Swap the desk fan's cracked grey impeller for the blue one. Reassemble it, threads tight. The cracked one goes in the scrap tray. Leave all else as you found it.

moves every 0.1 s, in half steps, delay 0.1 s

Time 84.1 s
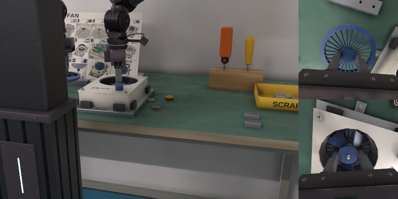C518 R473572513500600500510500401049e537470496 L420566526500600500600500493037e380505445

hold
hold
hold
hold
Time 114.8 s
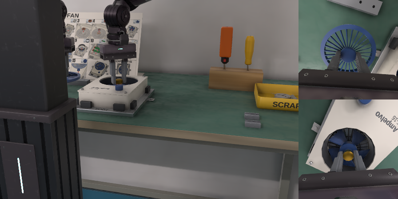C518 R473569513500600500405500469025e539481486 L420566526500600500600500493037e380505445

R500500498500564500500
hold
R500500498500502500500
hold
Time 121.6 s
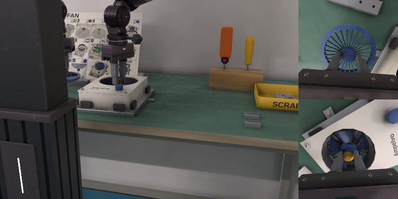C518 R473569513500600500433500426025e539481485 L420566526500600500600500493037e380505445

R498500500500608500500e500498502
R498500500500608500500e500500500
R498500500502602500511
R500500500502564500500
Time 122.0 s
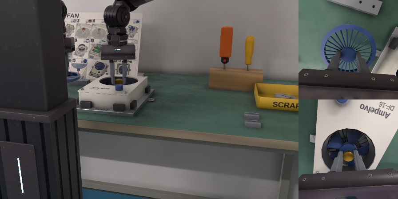C518 R473569513500600500400500499025e539482485 L420566526500600500600500493037e380505445

R500500500500522500500
hold
R500498498
hold
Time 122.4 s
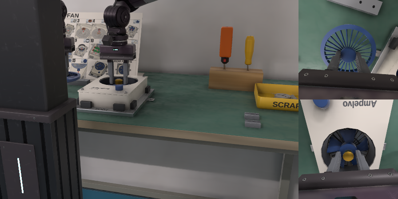C518 R473569513500600500402500518036e539483484 L420566526500600500600500493037e380505445

hold
hold
R500500498500454500500
R500500498500410500500
R498498500500396500500e504472526
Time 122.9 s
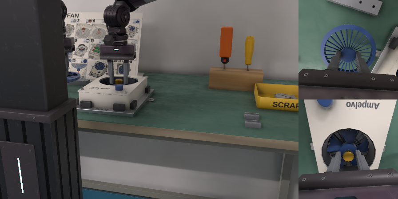C518 R473569513500600500401500513036e539483484 L420566526500600500600500493037e380505445

R500498498500394500500
R500498498500394500500
R500498498500394500500e500470526
R500498498500394500500
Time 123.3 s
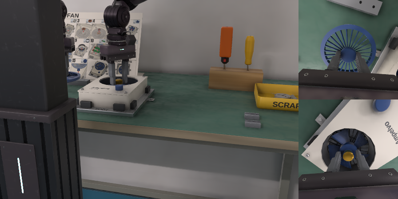C518 R473569513500600500428500430036e539477489 L420566526500600500600500493037e380505445

R500498498500396500500
R500500498500396500500
R500500498500396500500e494468525
R500498498500394500500
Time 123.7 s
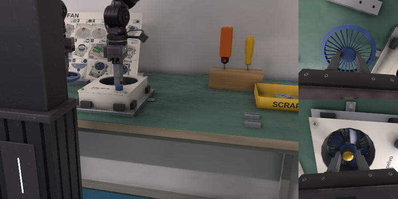C518 R473569513500600500501500400036e539471494 L420566526500600500600500493037e380505445

R500498498500394500500
R500498498500394500500
R500498498500394500500e488466525
R500498498500396500500
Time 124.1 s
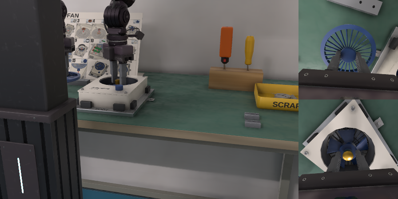C518 R473569513500600500573500432036e537464500 L420566526500600500600500493037e380505445

R500498498500396500500
R500500498500394500500e480464524
R500500498500394500500
R500498498500394500500
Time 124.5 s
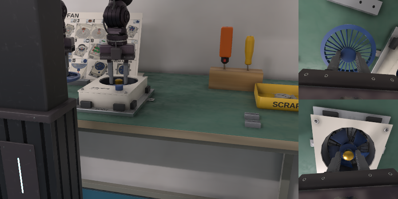C518 R473569513500600500600500506036e533456505 L420566526500600500600500493037e380505445

R500498498500396500500e491484509
R500498498500396500500e502498500
R502500498500394500500e504504498
R500500498500394500500e502500500
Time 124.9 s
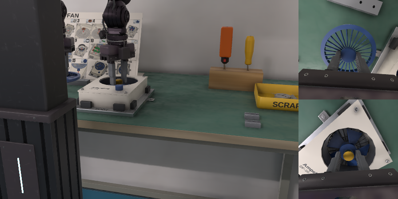C518 R473569513500600500565499576036e530452507 L420566526500600500600500493037e380505445

R500498498500396500500e500498500
R500498498500394500500e500498500
R500500498500402500500e498496502
R500498498500440500500
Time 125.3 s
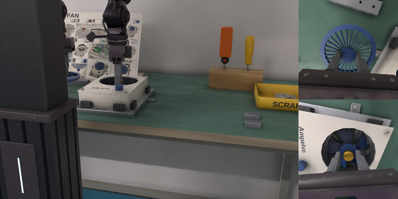C518 R473569513500600500489500599036e530452507 L420566526500600500600500493037e380505445

R500498498500480500500
hold
R500500498500500500463
hold
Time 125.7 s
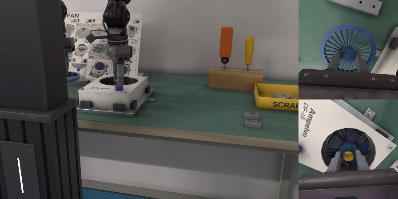C518 R473569513500600500463500593036e529451508 L420566526500600500600500493037e380505445

hold
hold
hold
hold
R500498498500508500500
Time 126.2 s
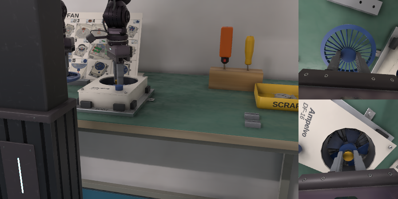C518 R473569513500600500463500593025e529451508 L420566526500600500600500493037e380505445

R500498498500546500500
R500498498500588502500
R500498498500604502500
R500498498500608500500
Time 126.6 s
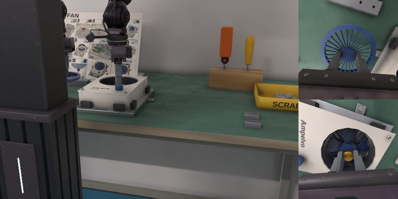C518 R473569513500600500497500600025e532455506 L420566526500600500600500493037e380505445

R500498498500608500500
R500498498500608500500
R500498498500608500500
R500498498500608502500
